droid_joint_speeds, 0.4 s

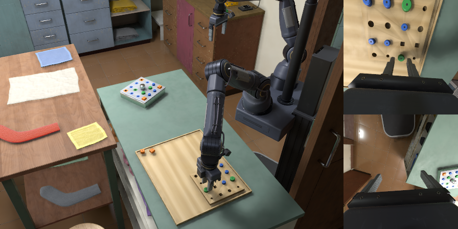R joints -33 32 5 75 -19 86 41, 446 -1 309, 0 0 -100, 0 100 0, 110. L joints 80 37 -40 74 34 61 -54, -50 710 60, 1 0 -100, -93 36 -1, 33. Torso joints 562. Base. Camera -536 1451 1157, 52 -57 -64, -74 -67 -1

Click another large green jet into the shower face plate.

[0.00, 0.00, 0.00, 0.00, 0.00, 0.00, 0.00, 0.00, 0.03, 0.06, 0.03, -0.01, 0.03, -0.05, -0.02, 0.70, 0.000, 0.000, 0.000, 0.000]
